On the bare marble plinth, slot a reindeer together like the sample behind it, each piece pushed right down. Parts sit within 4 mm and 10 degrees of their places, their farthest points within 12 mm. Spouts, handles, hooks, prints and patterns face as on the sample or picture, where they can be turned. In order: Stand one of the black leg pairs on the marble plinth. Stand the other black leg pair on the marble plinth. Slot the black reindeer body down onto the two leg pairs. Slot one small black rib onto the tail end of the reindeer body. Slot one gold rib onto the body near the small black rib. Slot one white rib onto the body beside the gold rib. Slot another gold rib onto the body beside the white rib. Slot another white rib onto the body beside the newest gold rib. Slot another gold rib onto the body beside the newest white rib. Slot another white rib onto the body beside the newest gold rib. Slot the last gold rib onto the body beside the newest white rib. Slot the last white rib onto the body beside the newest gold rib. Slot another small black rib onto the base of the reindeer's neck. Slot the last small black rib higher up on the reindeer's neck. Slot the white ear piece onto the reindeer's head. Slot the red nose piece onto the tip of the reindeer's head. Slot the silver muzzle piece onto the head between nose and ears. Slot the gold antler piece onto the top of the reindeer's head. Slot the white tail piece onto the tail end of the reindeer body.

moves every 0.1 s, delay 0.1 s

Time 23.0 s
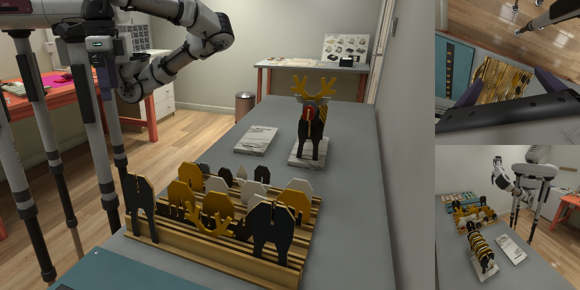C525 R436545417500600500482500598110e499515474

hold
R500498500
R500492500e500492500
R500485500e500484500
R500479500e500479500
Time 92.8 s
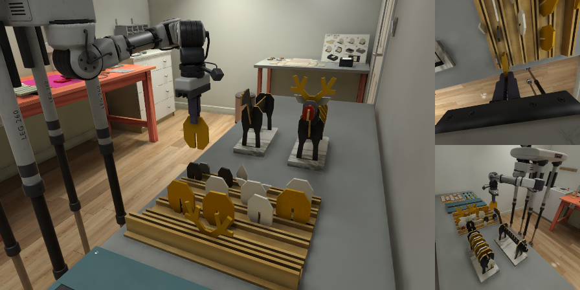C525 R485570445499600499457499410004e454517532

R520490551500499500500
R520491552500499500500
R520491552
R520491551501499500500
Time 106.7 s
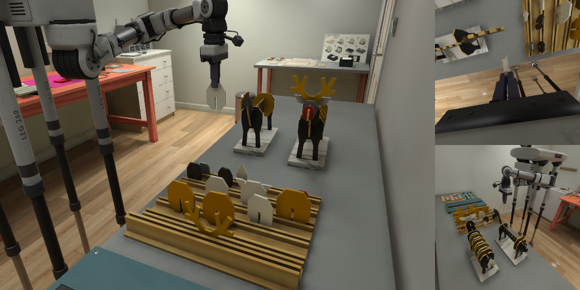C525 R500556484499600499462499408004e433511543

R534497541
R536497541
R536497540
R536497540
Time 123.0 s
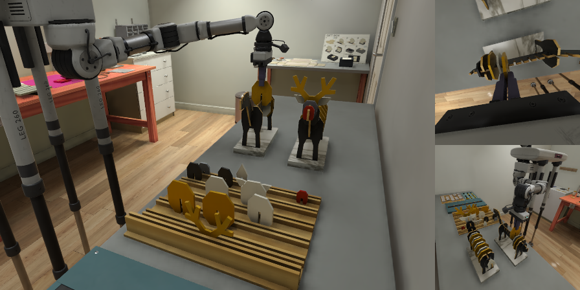C525 R542571530500600500462500407004e453522534

R500530501500499500500
R501529501
R500527501
R500520500
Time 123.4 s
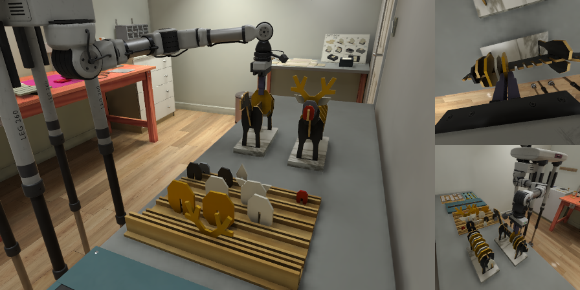C525 R542579531500600500463500407004e453526534

hold
hold
hold
R500513501
R500518501
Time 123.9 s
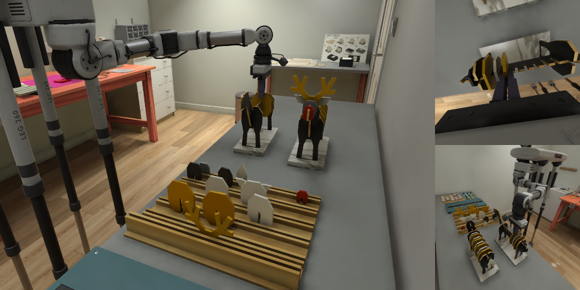C525 R542581531500600500463500407004e453527535

R500518500
R500514500
hold
hold
R500507501
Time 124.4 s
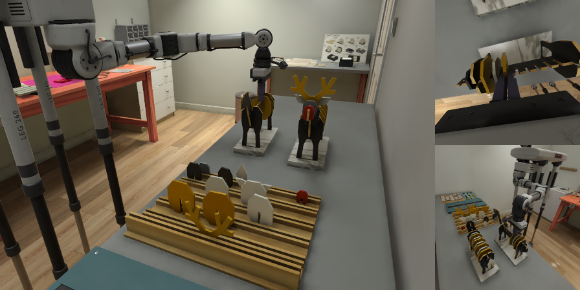C525 R542583531501600500463500407004e452528535

R500504501
R500503500
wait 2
R500503501500500500510
R500503501500500500509
hold
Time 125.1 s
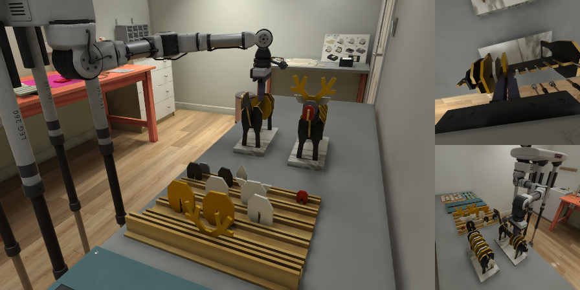C525 R542583531500600500463500407004e452528535

hold
hold
hold
R500494500
R500480500
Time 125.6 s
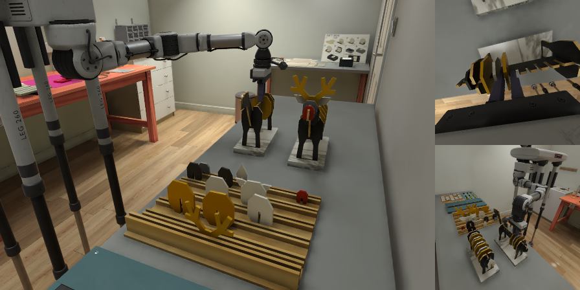C525 R542584531500600500463500407013e452528535

R499472490e500490499
R495473472
R492479457500500501505
R490485450
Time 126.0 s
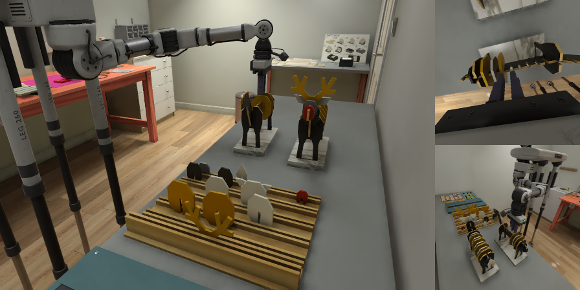C525 R541573523500600500463500407013e452523534

R490489447
R491490447
R491490447
R490490447
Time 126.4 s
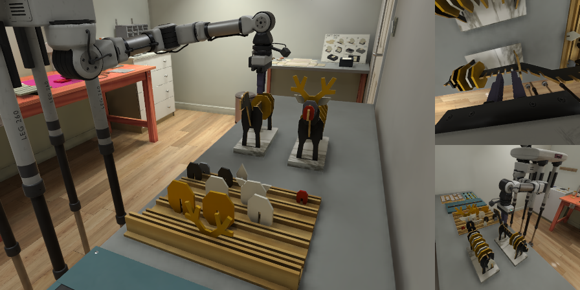C525 R537568500500600500463500407018e455521532

R490492447500499500500
R490495446
R491500446
R491504446e519503482
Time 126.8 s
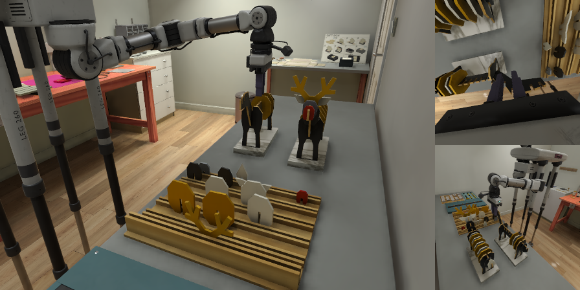C525 R533565476500600500464500407018e461518526

R491508447e519504481
R491512448e520506479
R491515449
R491519450
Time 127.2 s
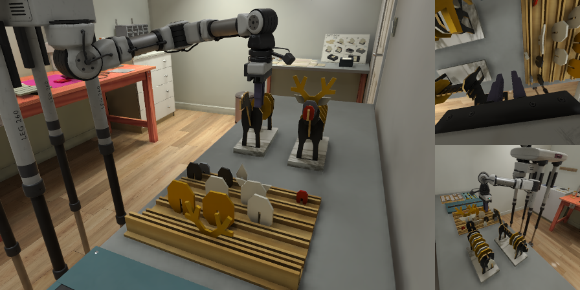C525 R529569453500600500464500407018e470521517

R491521450
R491522450
R491522450500499500500
R492521451
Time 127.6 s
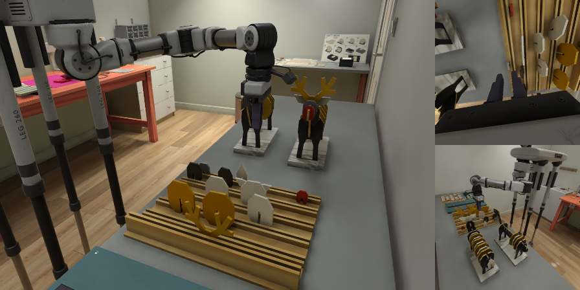C525 R525578431500600501464500407018e478524505

R492523453
R492525457
R494526466
R496526477
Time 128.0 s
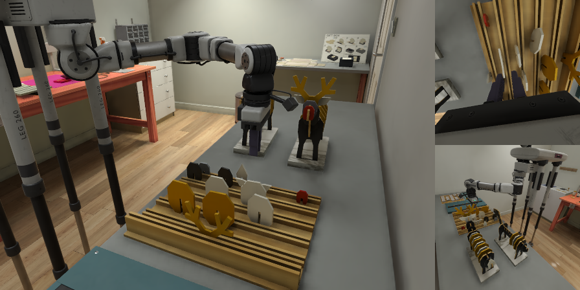C525 R522588411499600501465501406018e485529491

R498522488
R499515495
R500509499
hold
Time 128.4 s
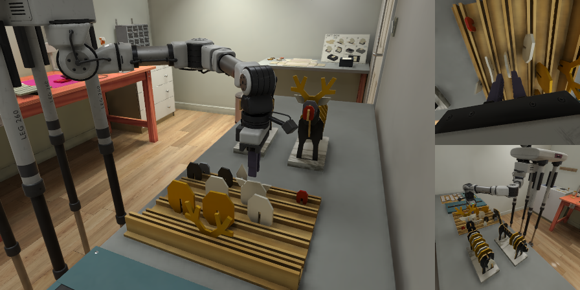C525 R521597407500600501465501406018e485532488

hold
hold
R501504500
R501509500
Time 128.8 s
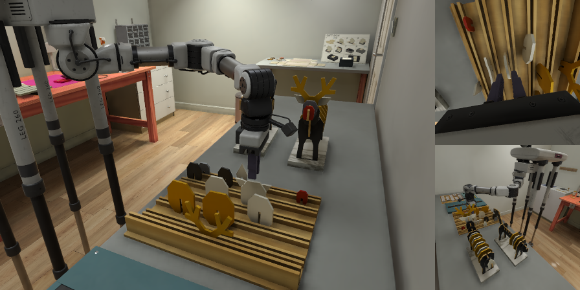C525 R521598406500600500465500406018e485533488

R500514500e499512501
R500516500499500500500e499514501
R500513500e499507502
R501508501e500503500
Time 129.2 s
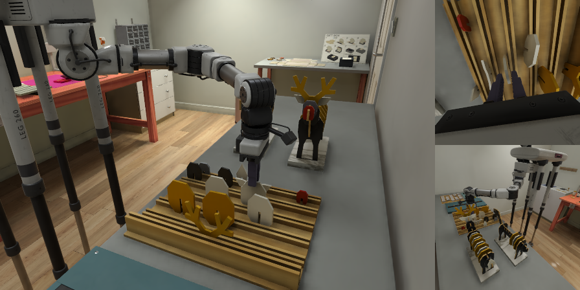C525 R521604406500600500465499406018e485537489

R500503500
R500501500
hold
R500500500500500500482
hold
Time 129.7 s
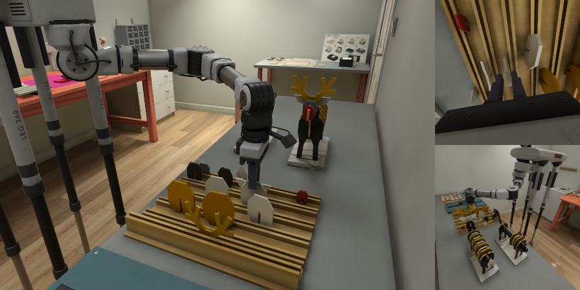C525 R522605407500600500465499406018e485537489

hold
hold
hold
hold
